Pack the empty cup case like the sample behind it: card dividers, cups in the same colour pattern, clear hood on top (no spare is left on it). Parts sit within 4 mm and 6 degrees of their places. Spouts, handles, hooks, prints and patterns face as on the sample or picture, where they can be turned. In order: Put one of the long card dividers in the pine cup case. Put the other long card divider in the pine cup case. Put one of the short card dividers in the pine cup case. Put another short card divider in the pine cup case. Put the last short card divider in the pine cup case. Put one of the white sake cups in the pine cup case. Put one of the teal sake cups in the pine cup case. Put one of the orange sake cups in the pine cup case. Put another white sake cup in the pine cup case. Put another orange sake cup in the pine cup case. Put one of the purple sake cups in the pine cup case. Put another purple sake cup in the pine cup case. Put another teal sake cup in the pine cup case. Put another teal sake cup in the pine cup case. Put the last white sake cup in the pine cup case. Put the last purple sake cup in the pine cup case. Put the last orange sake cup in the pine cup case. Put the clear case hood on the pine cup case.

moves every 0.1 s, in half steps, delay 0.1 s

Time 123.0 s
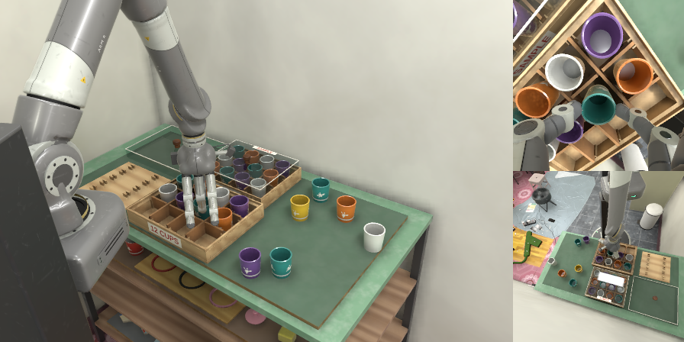C531 R454684516500600499512499401047t500464676i530626656m500534678r470626655e433526479

R500506500
R500502500
hold
hold
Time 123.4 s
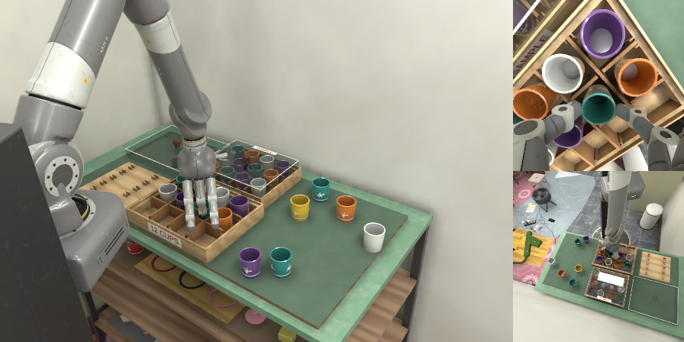C531 R454685516500600499512499401047t500464676i530626656m500534678r470626655e434527480

hold
R500500500t500499500m500499500
Rt500499500m500499500
Rt500499500m500501500
R500498500t500498500m500503500
R500488500t500497500m500504500
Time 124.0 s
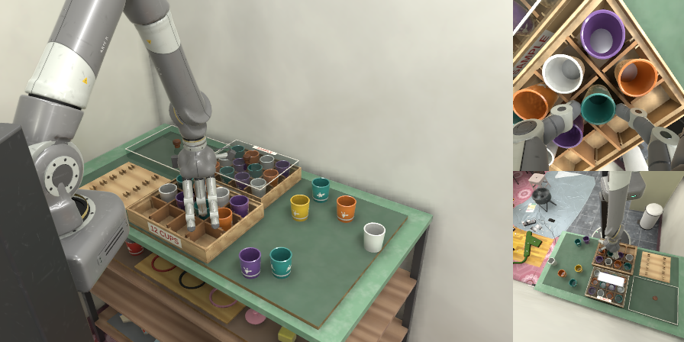C531 R454685516500600499512499401051t500462676i530626656m500536678r470626655e433527480

R502476498t500493500m500508500
R509468491i500499501m500506500r500499501
R522468478
R548478453
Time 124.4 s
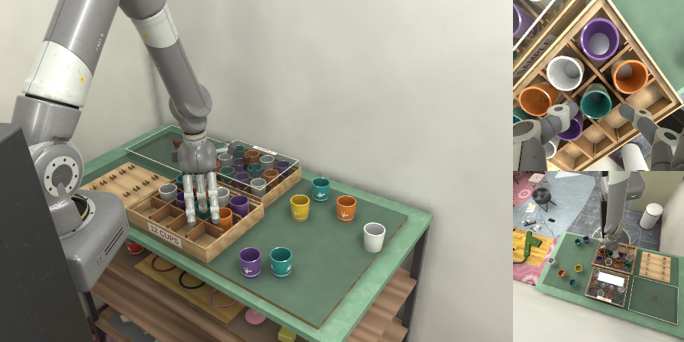C531 R456679514500600499512499401063t500456676i530625656m500542678r470626656e432522474

R569492431r500499501e544490455
R582500418e554496450
R587502412e554500450
R589500412e550500450
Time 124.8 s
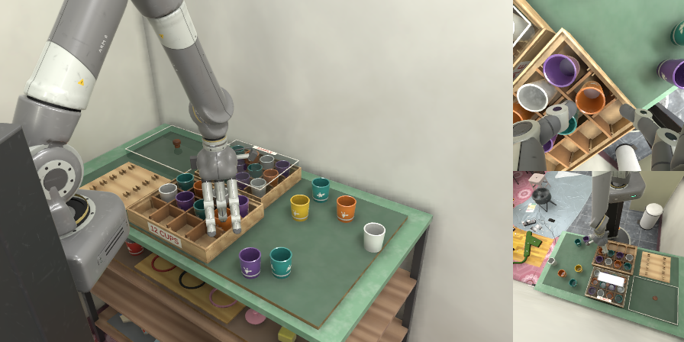C531 R474678497500600500512500401064t500455676i530625657m500543678r470625657e443521463

R589498412498498500500e548502449
R589500412e546506447
R587502414
R583504416
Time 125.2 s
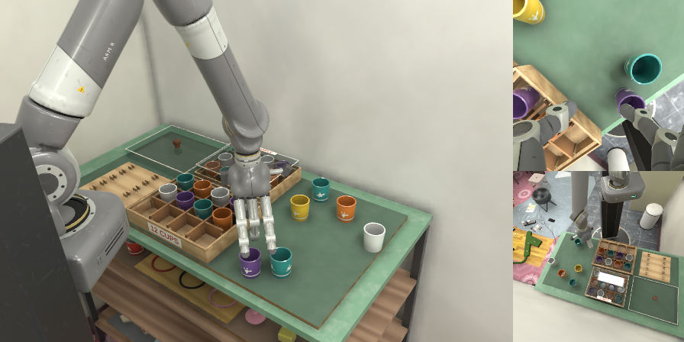C531 R493678477500600499514499401064t500455676i530625657m500543678r470625657e454522451

R576506424
R552510448
R528512472
R511506491500500498500
